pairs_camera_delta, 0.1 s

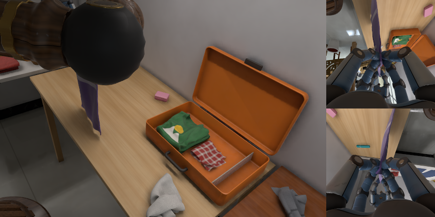R -251 -204 933, -29 35 89, -94 -27 -21, 5, tips 0 -14 175, 10 3 174, 0 11 175, -11 -4 173. L -389 -314 1065, 37 89 25, 16 -33 93, 5, tips 0 13 175, 11 -1 174, 2 -12 174, -12 4 174. Base. Camera 850, 8 -79 -61

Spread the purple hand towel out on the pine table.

R: position x=+0 y=+2 z=-2 rotation rx=-0.2 ry=+0.7 rz=+2.4 grip=-5 thumb thumb_x=+0 thumb_y=+14 thumb_z=-9 index index_x=-21 index_y=-2 index_z=-15 middle middle_x=+0 middle_y=-23 middle_z=-16 ring ring_x=+21 ring_y=+4 ring_z=-15 | L: position x=+1 y=-2 z=-4 rotation rx=+1.1 ry=-0.5 rz=+0.1 grip=-4 thumb thumb_x=+0 thumb_y=-13 thumb_z=-9 index index_x=-21 index_y=+1 index_z=-15 middle middle_x=-2 middle_y=+23 middle_z=-16 ring ring_x=+20 ring_y=-4 ring_z=-14 | base forward=+0 left=+0 turn_left=+0.0
